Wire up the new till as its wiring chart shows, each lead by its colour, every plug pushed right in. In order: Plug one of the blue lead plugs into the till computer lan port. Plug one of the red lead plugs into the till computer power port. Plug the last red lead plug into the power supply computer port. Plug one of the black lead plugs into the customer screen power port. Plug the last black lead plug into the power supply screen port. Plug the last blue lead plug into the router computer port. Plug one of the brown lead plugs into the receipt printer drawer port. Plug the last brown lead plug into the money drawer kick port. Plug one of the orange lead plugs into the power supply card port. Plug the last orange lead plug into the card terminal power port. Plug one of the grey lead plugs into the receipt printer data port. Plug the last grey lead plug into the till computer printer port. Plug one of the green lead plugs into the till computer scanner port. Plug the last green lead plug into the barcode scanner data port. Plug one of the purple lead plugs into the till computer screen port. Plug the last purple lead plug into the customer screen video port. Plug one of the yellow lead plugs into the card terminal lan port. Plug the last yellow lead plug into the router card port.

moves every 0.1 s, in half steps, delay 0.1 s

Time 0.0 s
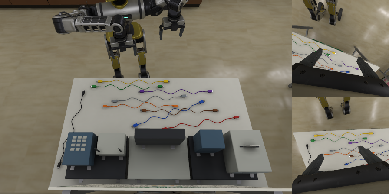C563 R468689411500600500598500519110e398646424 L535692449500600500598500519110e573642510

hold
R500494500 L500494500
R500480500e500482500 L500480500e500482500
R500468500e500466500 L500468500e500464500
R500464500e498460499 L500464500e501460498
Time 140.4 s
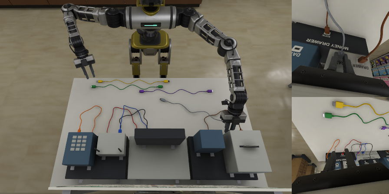C563 R414721396520581445594501535028e377682493 L611732314500582443600500500017e607678416

hold
L500502491
L499502497494500499516
L501502498496500500500
L500502500
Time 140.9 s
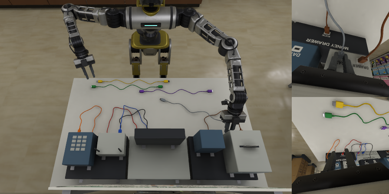C563 R414722395520581445594500535028e377682493 L611732313501581441600499500028e609677417

hold
L503496504
R501500498 L502482517e519480519
R500500500 L497466535500504500500e535468532
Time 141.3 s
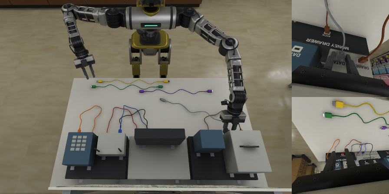C563 R414722395520581445594500535028e377682493 L611733313500580441600500500033e609677418

L491460563500520500500
L482466585500538500500
L452486586500552500500
L415508575501562498500
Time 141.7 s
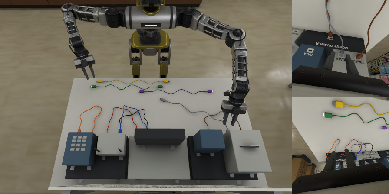C563 R414722395520581445594500535028e377682493 L609725326492580441599499486033e620672430

L390524566501566498500
L385530563501566498500e507506513
L383532563501564498500
L382530564501564498500
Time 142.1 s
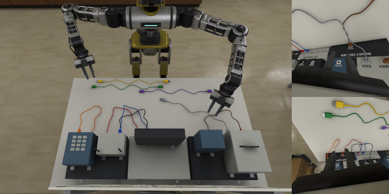C563 R414722395520581445594500535028e377682493 L592728340471580448586498448033e625675437

L384532565503566499500
L387530564502564501500
L388530565500564500500
L390532566501564498500e473510461
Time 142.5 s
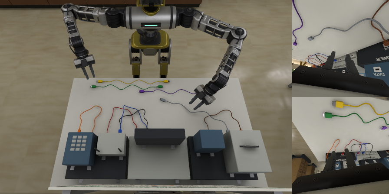C563 R414722395520581445594500535028e377682493 L567734353451581468552497414033e624678434

L390530566501564498500e467510455
L394532564501562498500e460514452
L412544555501560498500e454526451
L433552541500554500500e452530454
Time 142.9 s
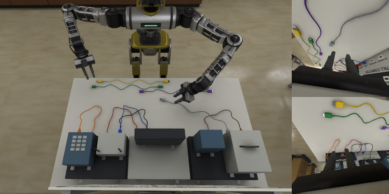C563 R414722395520581445594500535028e377682493 L543741368443582494506497400033e616681425

L462556525500542500500e458530464
L483546511500528500500
L494526503500514500500
hold
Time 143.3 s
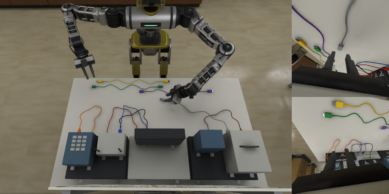C563 R414722395520581445594500535028e377682493 L530753376446582516468498405033e608687417

hold
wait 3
L501500498
hold
hold
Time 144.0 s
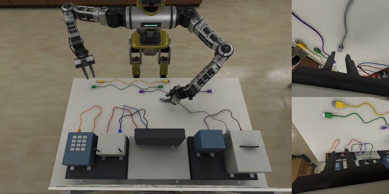C563 R414722395520581445594500535028e377682493 L530754376446582517467498406033e607688417

hold
L493518505503502499500
L484534509504504500500
L484540509504504500500
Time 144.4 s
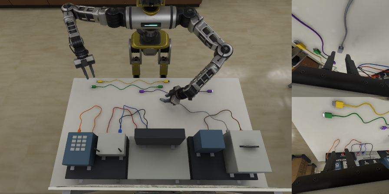C563 R414722395520581445594500535028e377682493 L529757376446582519466499406033e606688416

L491534504
L496520503
hold
L500500500
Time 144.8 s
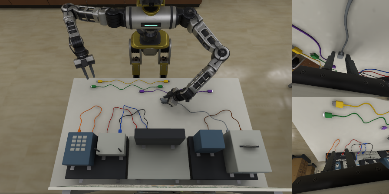C563 R414722395520581445594500535028e377682493 L527762377446582520465500407033e603692415

L500500500500500500467
hold
L500500500
hold
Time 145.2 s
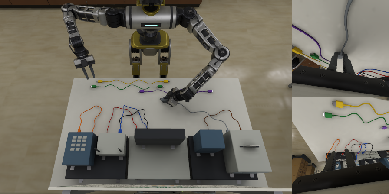C563 R414722395520581445594500535028e377682493 L527762377446582520465500406017e603692415

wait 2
L500480496500492500500
L500458491500482500500
L503448481500464500500e528466515
L506452472500448500500e533458520
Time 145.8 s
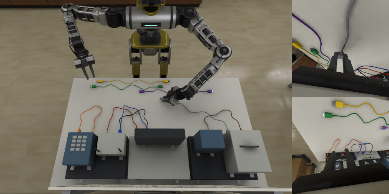C563 R414722395520581445594500535028e377682493 L527757376445582515474500403017e605690416

L510456464500438500500
L513460459500434500500
L516470452500434500500
L520480445500432500500
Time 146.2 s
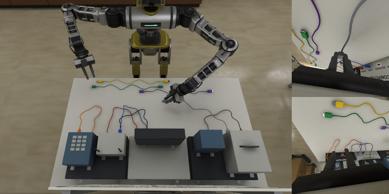C563 R414722395520581445594500535028e377682493 L530747368444582488520500402017e611682420

L523488440500432500500e494466494
L524494438500432500500
L527498437500432500500
L528502438499432502500
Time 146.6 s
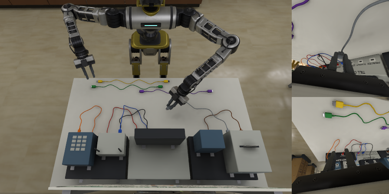C563 R414722395520581445594500535028e377682493 L534745355457582463565499424017e611675419

L529506441499432502500
L529510441500430500500
L529516436500430500500e458510469
L529520432500434500500
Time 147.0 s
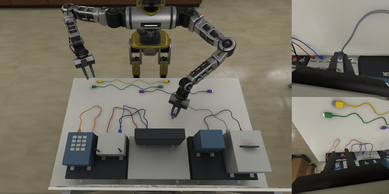C563 R414722395520581445594501535028e377682493 L541747341481582446594500466017e605676414

L525534423500448500500
L518546415500464500500
L511542429500482500500
L503530452
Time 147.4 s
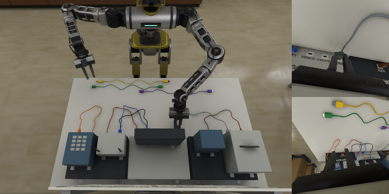C563 R414722395520581445594501535028e377682493 L546755324500582443600499499017e592682407

L501516476
L499506493499500502500
hold
L500498500500500500500
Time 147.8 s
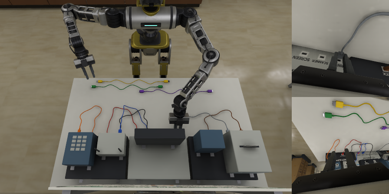C563 R414722395520581445594500535028e377682493 L546758320500582443600500500017e586686405

hold
L500498496
L500498491
L500498491
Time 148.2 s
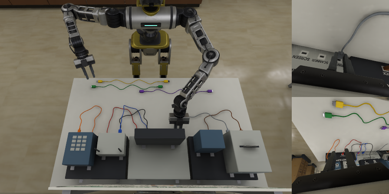C563 R414722395520581445594500535028e377682493 L546757319500582443600500500017e586686405

L500498491
L501498489
L501498489
L501500489
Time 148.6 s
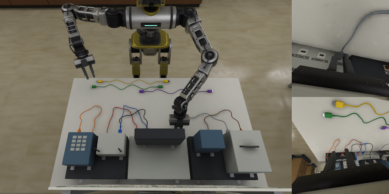C563 R414722395520581445594500535028e377682493 L546757317500582443600500500017e585686404

L500500491498500499500
L501500489
L500500487497500501500
L499500484
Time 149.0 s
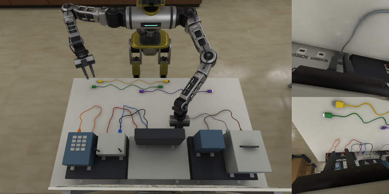C563 R414722395520581445594501535028e377682493 L546757316501582443600499500017e583687404

L500500482
L501500480
L500500479496500500500
hold
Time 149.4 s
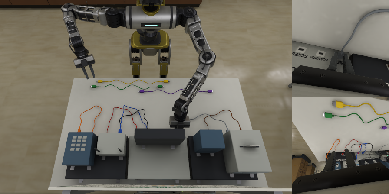C563 R414722395520581445594501535028e377682493 L546757314500582443600500500017e581688403

hold
hold
L500500491
L501500498496500500516e504490500
L500498500497500501500
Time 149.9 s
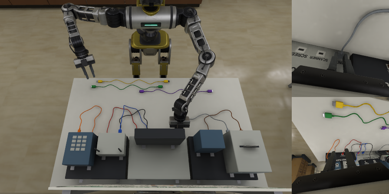C563 R414722395520581445594501535028e377682493 L546757314501582443600499500017e581688403

hold
hold
L501498503
L501482516
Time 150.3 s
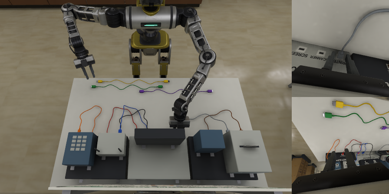C563 R414722395520581445594500535028e377682493 L546757314500581442600500500033e582687403

L500460534
L501442562500504500500
L505432584500510500500
L520430599500512500500e591446550
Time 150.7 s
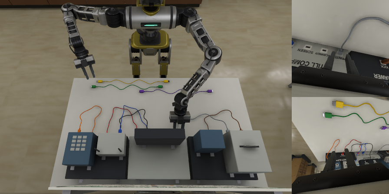C563 R414722395520581445594500535028e377682493 L546751319500581441600500500033e590681406

L534436606500512500500e593450563
L547444608503512499500
L556448607503514499500
L567462604502514501500
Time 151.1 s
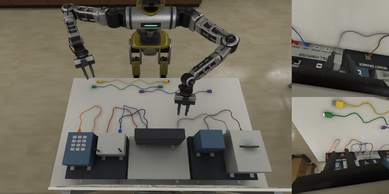C563 R414721395520581445594500535028e377682493 L553735344494581441600500490033e610671419

L576470599500512500500
L585480595501512498500
L594490593503514499500
L594492591502514501500
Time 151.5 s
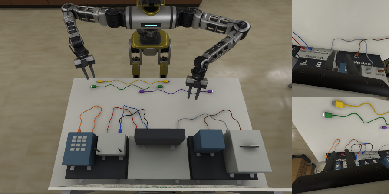C563 R414722395520581445594500535028e377682493 L566728363489580442598500482033e628672444

L592488592502514501500
L583482591501512498500
L572480586501512498500
L555482568500510500500e482540602
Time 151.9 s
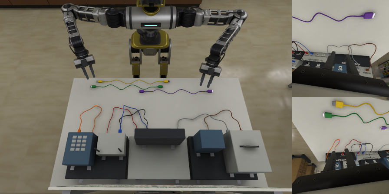C563 R414722395520581445594500535028e377682493 L586725383483581443596500472033e635680478

L538486547500506500500e482534568
L519494524
L507500508502502501500
hold
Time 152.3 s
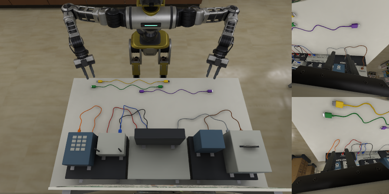C563 R414722395520581445594500535028e377682493 L596722396480580444594499466033e632687494

hold
B501500501
B510500507
B525500516
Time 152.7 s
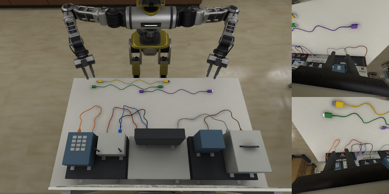C563 R414722395520581445594500535028e377682493 L597722396480581445594500466033e632687494

L500502496 B537501524
R501502494 B539501526
B530501520
B514500509
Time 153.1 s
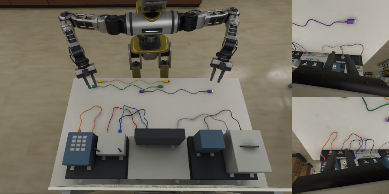C563 R420722376524581446591500541028e378682471 L602722388483581444596500472033e631687488

hold
hold
R499500502
hold
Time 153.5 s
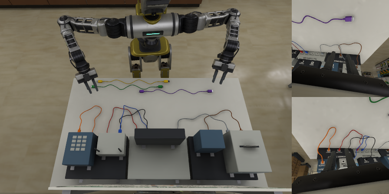C563 R422722371524581447591500542028e378682466 L604722387484581443596500473033e631687487

hold
hold
R520516497500494500500
R540536492500486500500
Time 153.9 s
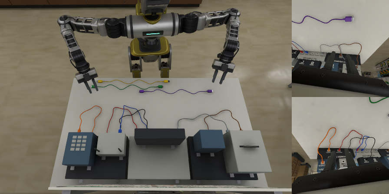C563 R422722371525581447591501543028e378682466 L604722387484581443596500473033e631687487

R566556487500478500500
R585570484500472500500
R603570485500468500500
R615560488500466500503
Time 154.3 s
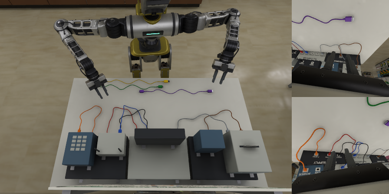C563 R438735368534581452581500558028e377680454 L604722387484581443596500473033e631687487

R624540496500466500500
R630524499502466501500
R632510502500466500500e545496372
R631502509500468500500
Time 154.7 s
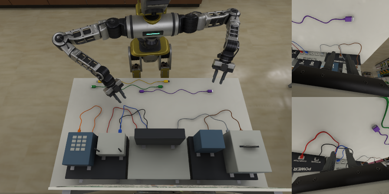C563 R462743367543581461566500575031e381679428 L604722387484581443596500473033e631687487

R630498524500466500500
R625498541500464500500
R614498563500464500500
R604498582500464500500e569502430
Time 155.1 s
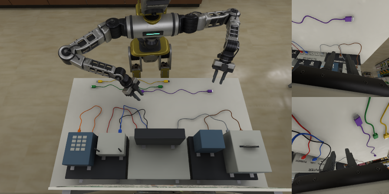C563 R493743374552582475542501591031e394679404 L604722387484581443596500473033e631687487

R591498598500466500500
R581500604500468500500
R569516596500468500500
R559532577500468500500
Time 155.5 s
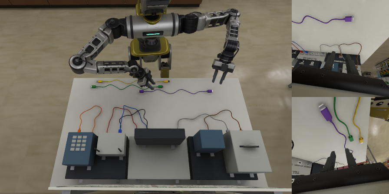C563 R510743392556582488521501598031e410682391 L604722387484581443596500473033e631687487

R539544546502474501500
R521544516501484498500
R506528501501492498500
R500510500
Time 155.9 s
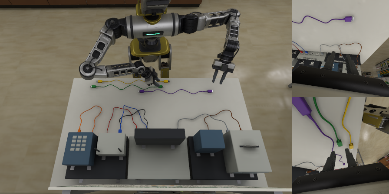C563 R520752403557582499502500600031e420689385 L604722387484581443596500473033e631687487

hold
hold
hold
R508512502500496500500
R516524504500492500500
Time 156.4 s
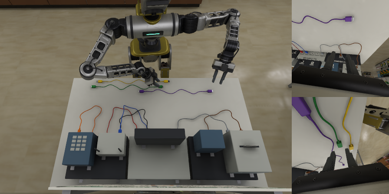C563 R520752403557582500501500600031e420689385 L604722387484581443596500473033e631687487

R514530503500492500500
R509530500
R504528500
R502526501
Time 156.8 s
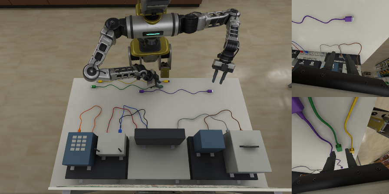C563 R522759404557582502496500600031e424693384 L604722387484581443596500473033e631687487

R500516500
Re503496499
hold
R500500500500500500469
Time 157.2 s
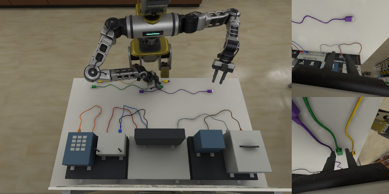C563 R523761404557582502496500600031e424695385 L604722387484581443596500473033e631687487

hold
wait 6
R502500501
hold
hold
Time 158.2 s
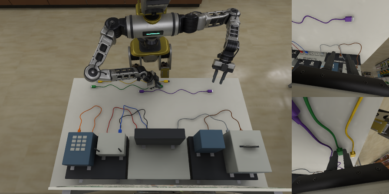C563 R523762404557582502496500600017e425694385 L604722387484581443596500473033e631687487

R500500500
hold
R500496500
R500476496500506500500
R501452485500514500500
R506434463500534500500
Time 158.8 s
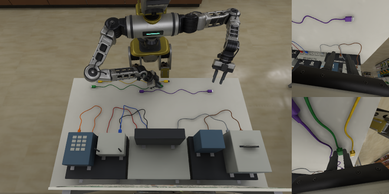C563 R523761404557582502497500600017e424693385 L604722387484581443596500473033e631687487

R510428439500552500500
R511436415500562500500
R510452396500566500500e526486489
R510464388498568499500e534488487
